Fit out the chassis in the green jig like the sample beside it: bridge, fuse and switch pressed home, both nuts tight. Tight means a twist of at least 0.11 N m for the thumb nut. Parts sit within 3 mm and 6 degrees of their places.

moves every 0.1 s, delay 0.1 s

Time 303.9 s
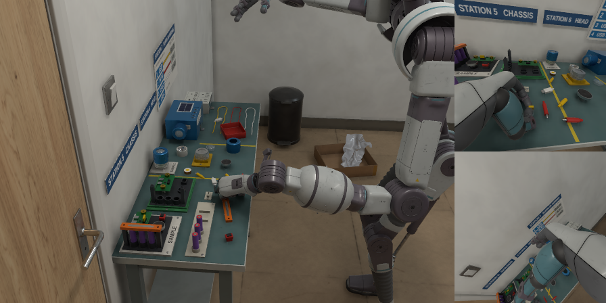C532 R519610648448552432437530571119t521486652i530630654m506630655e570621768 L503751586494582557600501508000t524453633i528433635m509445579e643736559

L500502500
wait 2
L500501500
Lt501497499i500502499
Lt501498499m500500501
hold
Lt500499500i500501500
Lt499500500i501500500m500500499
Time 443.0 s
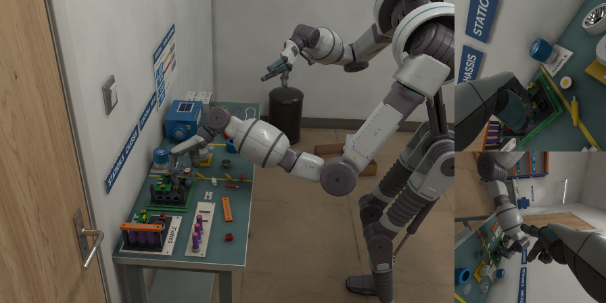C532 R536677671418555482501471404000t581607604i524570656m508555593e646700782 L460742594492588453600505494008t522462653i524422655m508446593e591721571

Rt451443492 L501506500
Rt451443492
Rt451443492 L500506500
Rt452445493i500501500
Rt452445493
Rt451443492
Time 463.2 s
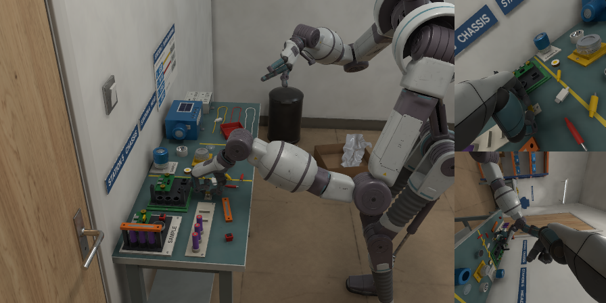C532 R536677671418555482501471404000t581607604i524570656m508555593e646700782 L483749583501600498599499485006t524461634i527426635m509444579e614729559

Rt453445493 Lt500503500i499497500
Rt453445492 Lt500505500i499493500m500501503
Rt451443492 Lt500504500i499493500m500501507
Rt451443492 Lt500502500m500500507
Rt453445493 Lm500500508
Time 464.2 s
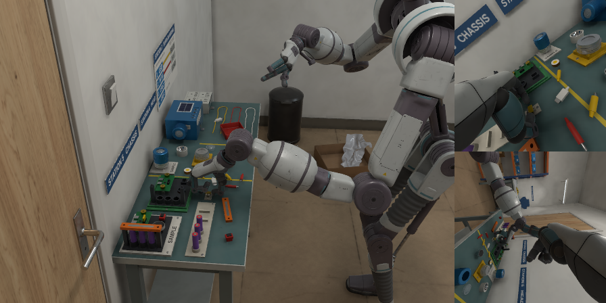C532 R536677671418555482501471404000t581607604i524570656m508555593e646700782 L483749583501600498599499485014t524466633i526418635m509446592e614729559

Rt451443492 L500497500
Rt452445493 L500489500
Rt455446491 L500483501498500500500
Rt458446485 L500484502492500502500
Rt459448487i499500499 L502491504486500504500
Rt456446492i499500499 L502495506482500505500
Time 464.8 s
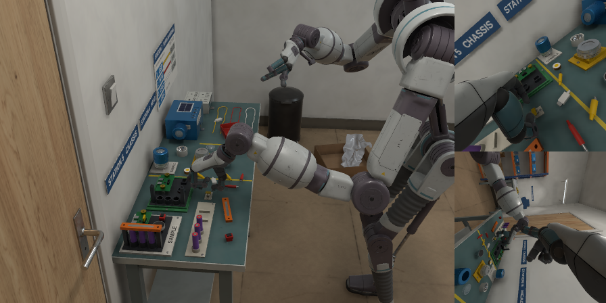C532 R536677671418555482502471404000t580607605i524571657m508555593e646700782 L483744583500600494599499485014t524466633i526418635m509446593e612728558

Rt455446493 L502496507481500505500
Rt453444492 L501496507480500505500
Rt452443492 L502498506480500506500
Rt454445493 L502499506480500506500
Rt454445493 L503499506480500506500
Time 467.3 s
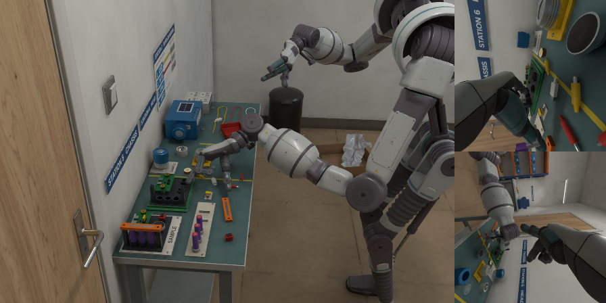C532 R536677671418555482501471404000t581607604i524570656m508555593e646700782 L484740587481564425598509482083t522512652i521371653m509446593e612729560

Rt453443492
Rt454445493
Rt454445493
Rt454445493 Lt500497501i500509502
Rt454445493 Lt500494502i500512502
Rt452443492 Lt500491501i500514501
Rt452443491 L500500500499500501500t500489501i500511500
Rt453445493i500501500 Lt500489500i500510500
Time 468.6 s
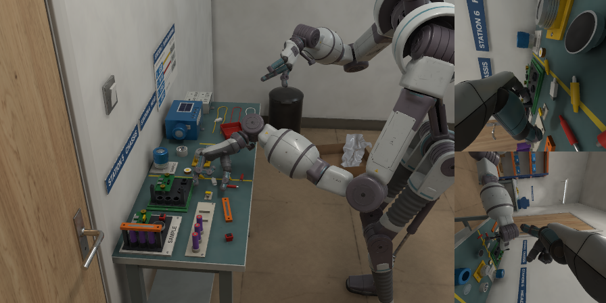C532 R536677671418555482501471404000t581607604i524570656m508555593e646700782 L484740587480562424598509482047t521491654i521401655m509446593e612729560

Rt453445493 L500500501498500501500t500491500i501511500
Rt452444492 Lt500490500i501511500
Rt451443492 L500500501498500501500t500490500i501506500
Rt451443491 L500500500t500490500i501504500
Rt452445493 L500501500498500500500t500489500i500502500
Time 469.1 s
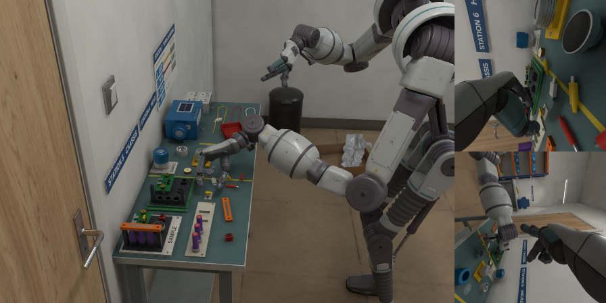C532 R536677671418555482501471404000t581607604i524570656m508555593e646700782 L484740587480560423598510482025t521476654i523417655m509446593e612729560

Rt451443492 L500500500498500501500t500492498i501510498m500500499
Rt452445493 L500500501497500501500t500499500i500501500m500499500
Rt455446491 L501501501t500499500
Rt458446485 L501501501498500500500t501490498i501507498m500500499
Rt459448487i499500499 L500501500498500501500t500498500i500498500m500501500
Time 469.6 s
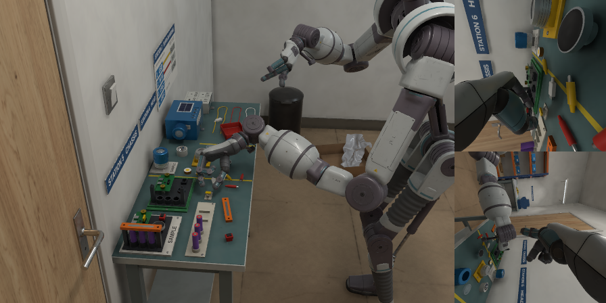C532 R536677671418555482501471404000t576605609i524571657m508555593e646700782 L484740587479557420598510482014t521468653i523420655m509445593e612729560

Rt456446492i499500499
Rt455446493 L500501500499500500500m500500501
Rt453444492 L500500500498500500500
Rt452443492
Rt454445493 L500501500
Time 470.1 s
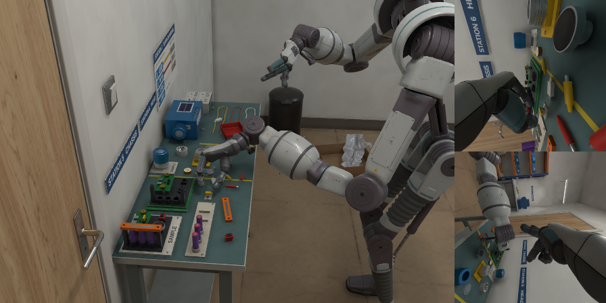C532 R536677671418555482501471404000t581607604i524570656m508555593e646700782 L484740587479555419598510481012t521465653i523419655m509446593e612729560

Rt454445493 L500501500499500501500
Rt454445492i499501500
Rt452443492
Rt452443492 L500501501499500500500
Rt453445493i500500499
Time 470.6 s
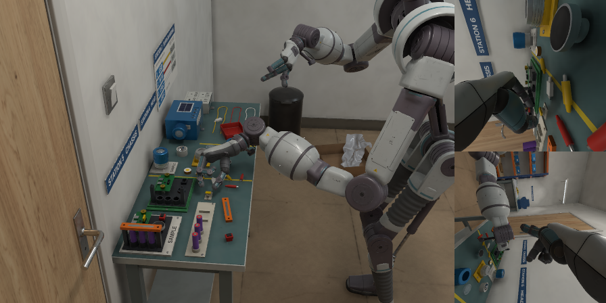C532 R536677671418555482501471404000t581607604i524571656m508555593e646700782 L484740587478553418598511481013t521465653i523419655m509446593e612729560

Rt453445493i500500499
Rt453444492
Rt451443492i500501500
Rt451443491
Rt453445493
Rt451443492
Rt453445493 L500505497500499500500
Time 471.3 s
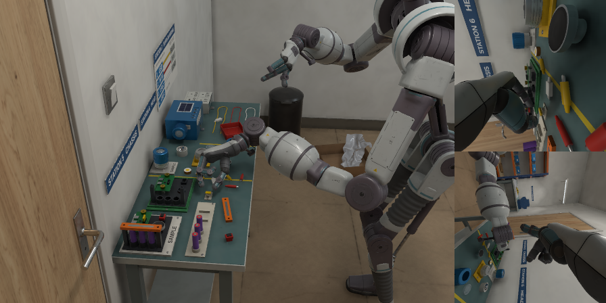C532 R536677671418555482501471404000t581607604i524570656m508555593e646700782 L484740587478552417598511481013t521465653i523419655m509446593e612729560

Rt453444490 L500510494500498500500
Rt458446485i499500499 L500513495500498500500
Rt461449486i499500499 L500511498
Rt462449486 L500509500
Rt459446486 L500507500
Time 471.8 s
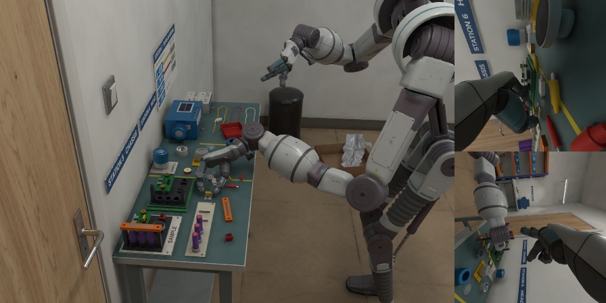C532 R536677671418555482501471404000t576605609i524571657m508555593e646700782 L484745586480552417598511483013t521465653i523419655m509446593e612729561

Rt455445491i498500499 L500505500
Rt455445493 L500503500
Rt455445493 Le498499497
Rt453444492i499501499 Lt500498500
Rt453443492 Lt500494500i500504500
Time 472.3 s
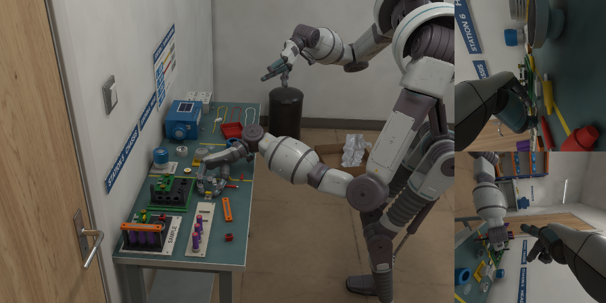C532 R536677671418555482501471404000t581607604i524570656m508555593e646700782 L484747586480552417598511483013t521465653i523419655m509446593e613729561

Rt454445493
Rt454445493 Lt500495500i500504500
Rt454445493 Lt500496500i500504500
Rt454445493 Lt500500499i500501500
Rt452443492 Lt500497499i500503499m500500499
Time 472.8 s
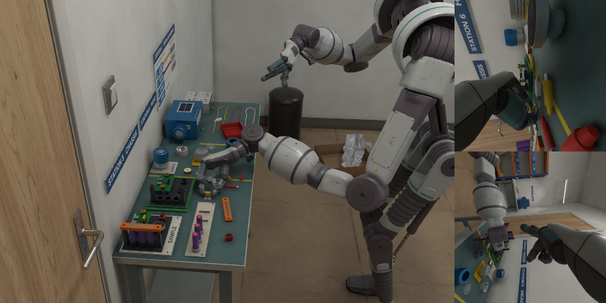C532 R536677671418555482502471404000t581607604i524570656m508555593e646700782 L484747586480552417598511483005t521459654i523422655m509446593e612729560

Rt452443491 Lt501493498i501507498m500501496
Rt453445493i500501500 Lt501491498i501508498
Rt454445493 Lm500500496
Rt453444492 Lt500491498i501508498m500500496
Rt451443492 Lm500500496
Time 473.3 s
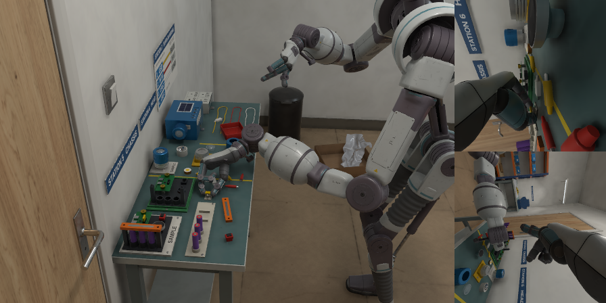C532 R536677671418555482501471404000t581607604i524570656m508555593e646700782 L484747586480552417598511483003t522458653i524424655m509446589e612729560

Rt451443492 Lt501491498m500500496
Rt453445493 Lm500500496
Rt453445493 L500499500
Rt452444492 L500495500m500500496
Rt451443492 L500492500501500499500
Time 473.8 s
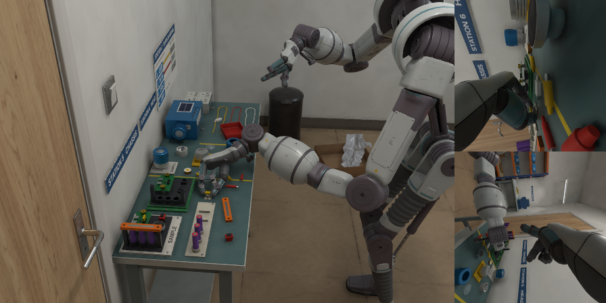C532 R536677671418555482501471404000t581607604i524570656m508555593e646700782 L484747586480552417598511483003t521458653i524423655m509446582e612729560

Rt451443491 L500491499503502497500
Rt452445493 L500492499505505495500i501509497m500498498
Rt451443492 L500492498507507492500
Rt452445493 L500492498508509489500
Rt455446491 L500492497510511488500
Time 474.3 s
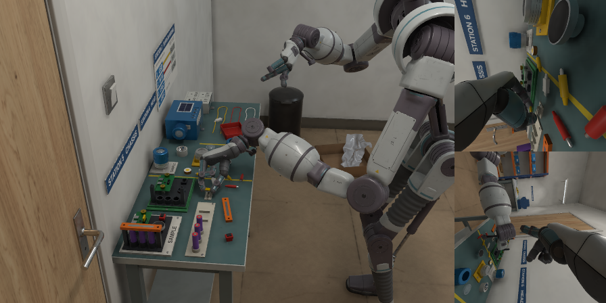C532 R536677671418555482502471404000t580606606i524570656m508555593e646700782 L484743586479558421597505478004t521458653i524424654m509444579e612728558

Rt458446485 L500493497511512487500
Rt459448487i499500499 L500494497511512487500
Rt456446492i499500499 L499494497511511487500
Rt455446493 L498495497511511487500
Rt453444492 L498496497511511487500
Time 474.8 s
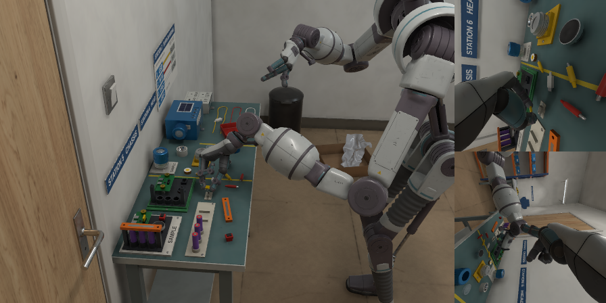C532 R536677671418555482502471404000t581607604i524570656m508555593e646700782 L484740585480577439589489457004t521458653i524424654m509444579e609725549

Rt452443492 L499497497511512486500
Rt454445493 L499497497511512486500
Rt454445493 L498497496511511487500
Rt454445492 L498498496511511487500
Rt452443492i500501500 L498498497511511486500
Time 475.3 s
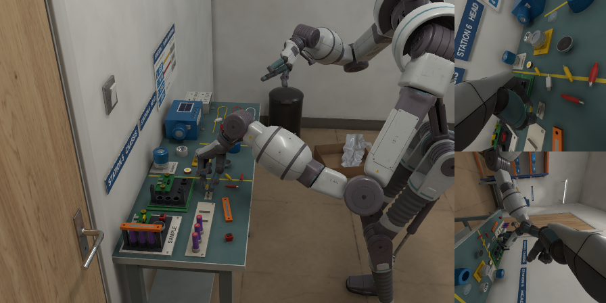C532 R536677671418555482502471404000t581607604i524570656m508555593e646700782 L484739585488590457575480437004t521458653i524424654m509444579e603719543

Rt452443492 L497498497511511486500
Rt453445493 L497499497511511486500
Rt453445493 L497500497511511487500
Rt453444492 L498500497511511487500
Rt451443492 L498499497511511486500
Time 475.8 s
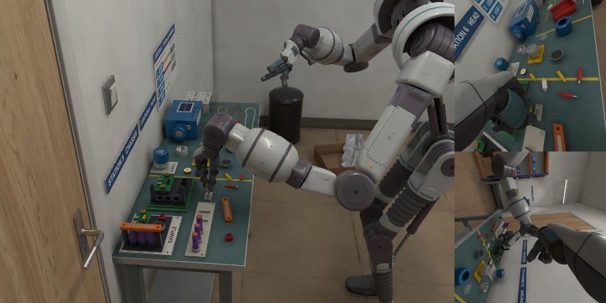C532 R536677671418555482501471404000t581607604i524570656m508555593e646700781 L483739584503597476556479420004t521458653i524424654m509444579e595713541

Rt451443491 L497500498511512486500
Rt453445493 L497501498511512487500
Rt451443492 L497502498510511487500
Rt453445493 L497501498510511487500
Rt455446491 L497501498510511487500
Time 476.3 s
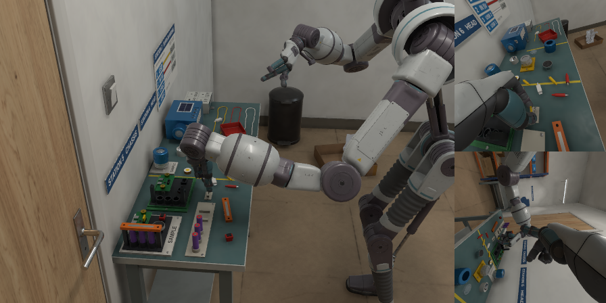C532 R536677671418555482501471404000t577605609i524571656m508555593e646700781 L483739584522597492534485407004t521458653i524424654m509444579e584707544

Rt458446485i499500499 L497502498510511487500
Rt461449485 L497503499510512487500
Rt460447484 L497504500510511487500e470472511
Rt458446486 L497504499509510488500e470470509
Rt457446492i498500499 L497503498507508490500e474473511
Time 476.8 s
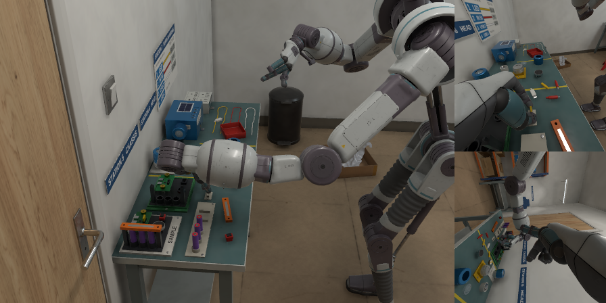C532 R536677671418555482501471404000t581607604i524571656m508555593e646700781 L482740584543590503513498401004t521458653i524424654m509444579e570696550

Rt456446493 L499503499505507493500
Rt455446494 L499502500503504496500
Rt455445494i499501499 L499501500501502498500
Rt453444492 L500500500
Rt453443492
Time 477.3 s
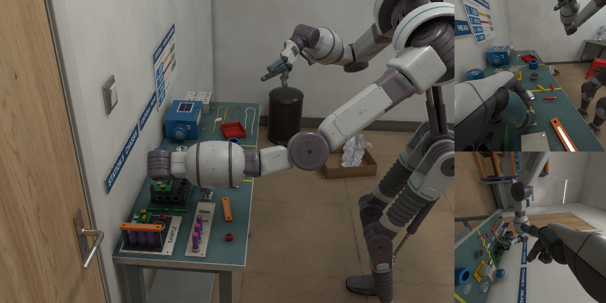C532 R536677671418555482501471404000t581607604i524570656m508555593e646700781 L482741583552585506504504400004t521458653i524424654m509444579e560687555

Rt454445493
Rt454445493
Rt454445492 L500502500496500501500
Rt452443492 L500505501493500502500
Rt452443492 L501506502490500502500
Rt453445493i500501500 L500506502490500501500
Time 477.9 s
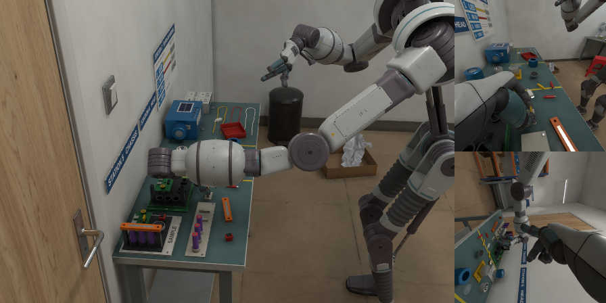C532 R536677671418555482501471404000t581607604i524570656m508555593e646700782 L482742583550586502504499400004t521458653i524424654m509444579e561688555

Rt454445493 L500504502
Rt453444492 L500503501498500500500
Rt451443492 L500503500501500500500
Rt451443491 L500502499504500500500
Rt453445493 L500501499507500499500
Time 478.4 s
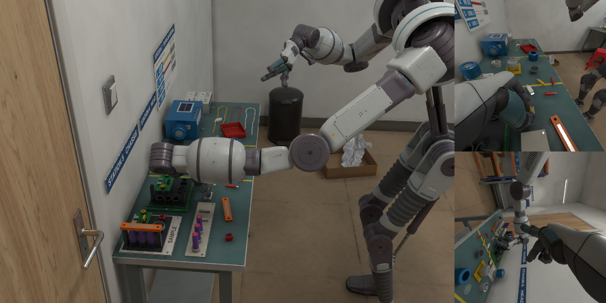C532 R536677671418555482501471404000t581607604i524570656m508555593e646700782 L482744584550586494504491401004t521458653i524424654m509444579e561689555

Rt451443492 L500501498508500499500
Rt453445493 L499502498508500499500
Rt455446491 L499502498506500500500
Rt458446485i499500499 L500501500503500500500
Rt461449485 L501500500501500500500
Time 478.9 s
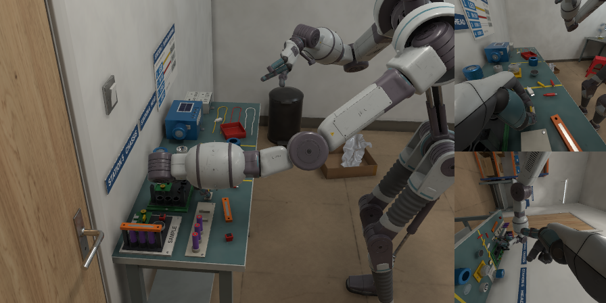C532 R536677671418555482501471404000t575604611i524572657m508555593e646700782 L482745583551586505504503400004t521458653i524424654m509444579e560687556

Rt460447485
Rt459446486i498499499 L500500500
Rt457446492i498500499
Rt456446493
Rt455446494
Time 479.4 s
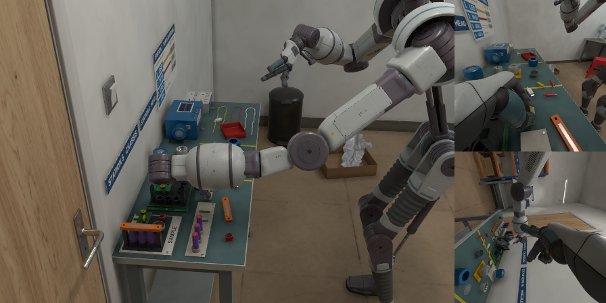C532 R536677671418555482501471404000t581607604i524570656m508555593e646700782 L482745583551586505504504400004t521458653i524424654m509444579e560687556

Rt455445494 L500501500
Rt453444492i499501499
Rt453443492 L500502500
Rt454445493 L500503500
Rt454445493
Rt454445492
Rt452443492 Lt501491497i501507498
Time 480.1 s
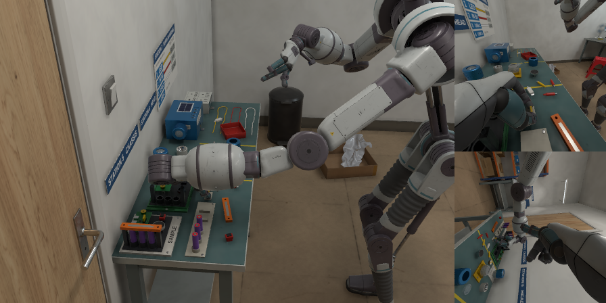C532 R536677671418555482501471404000t581607604i524570656m508555593e646700782 L482746583551586505504504400004t522459653i524424654m509444579e560687556

Rt452443492
Rt454445493
Rt454445493i500501500 Lt501492498i501506499
Rt453444492 Lt501493498i501505499
Rt452443492 Lt500496499i500503499
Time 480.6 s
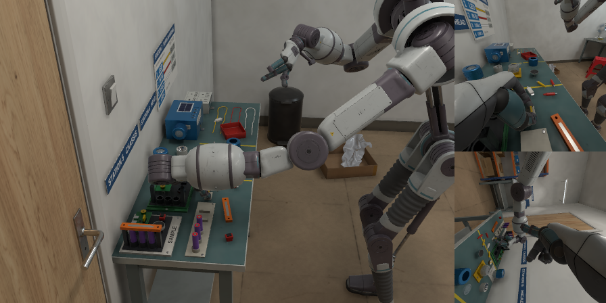C532 R536677671418555482501471404000t581607604i524570656m508555593e646700782 L482746583551586505504504400005t522459653i524423655m509444579e560687556

Rt451443491 Lt500499500i500501500
Rt453445493 Lt500501500i500500499
Rt451443492 Lt500501500
Rt453445493 Lt500502500i500499500
Rt454444490 Li500499500
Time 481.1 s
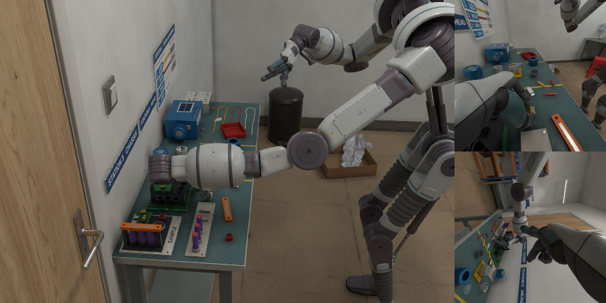C532 R536677671418555482501471404000t577605609i524571656m508555593e646700782 L482746583551586505504504400006t522460653i524422654m509444579e560687556

Rt458446485i499500499 Lt500504500i500497500
Rt461449486 Lt500505500
Rt462449486 Lt500505500m500500502
Rt460449488i498499499 Lt500503500m500501507
Rt457446492i498500499 L500499500500500502500t499501500m500502509
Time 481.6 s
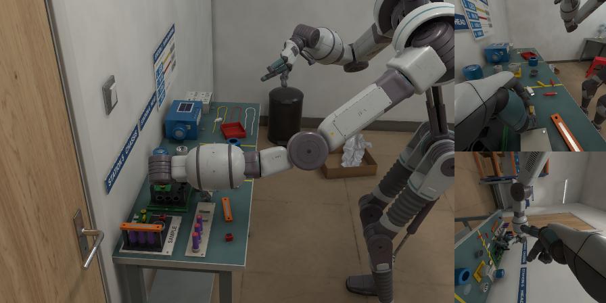C532 R536677671418555482502471404000t581607604i524571656m508555593e646700782 L482746583551586505504504400013t522465653i523419654m509444580e560687556

Rt456445493 L501499500500500505500m500502509
Rt455445493 L502498500500500509500m500500506
Rt455446494 L503497500501500514500m500500503
Rt454444493i499501499 L504497500501501518500m500500503
Rt453444492 L505498500501501519500
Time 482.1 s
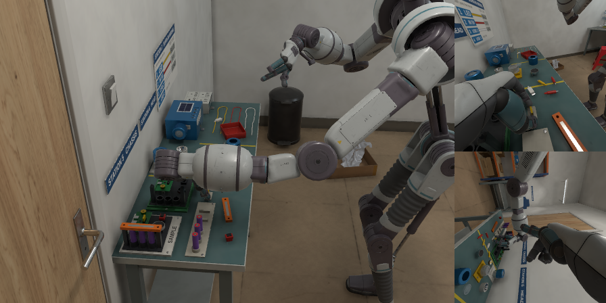C532 R536677671418555482502470404000t581607604i524570656m508555593e646700782 L482745583537593505503504400013t521465653i524419654m509446591e566693551

Rt453443492 L505498500501500519500
Rt454445493 L505499500501500519500
Rt454445493 L504500500500500517500
Rt454445493 L503500500500500514500
Rt453445493 L502500500501501510500
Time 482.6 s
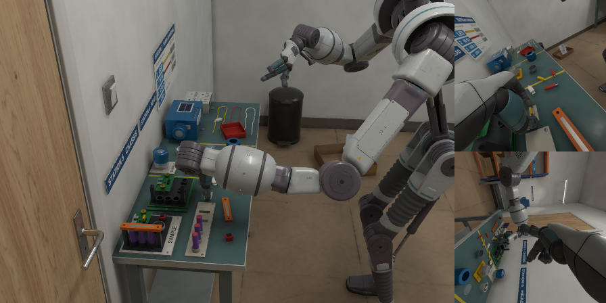C532 R536677671418555482502470404000t581607604i524570656m508555593e646700782 L483745584506600504501504400013t521465653i524419654m509446592e583705542

Rt452443492
Rt453445493i500501500
Rt453445493
Rt453444492
Rt453445493
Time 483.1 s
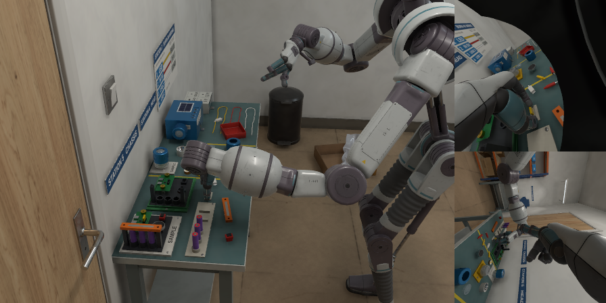C532 R536677671418555482502471404000t581607604i524570656m508555593e646700782 L483745584499600505500505400013t521465653i524419654m509446592e587707540

Rt451443492 L500495500
Rt451443492 L500488500
Rt453445493 L500479500
Rt453444492 L500474500
Rt453445493 L500475500
Rt451443492 L500481500
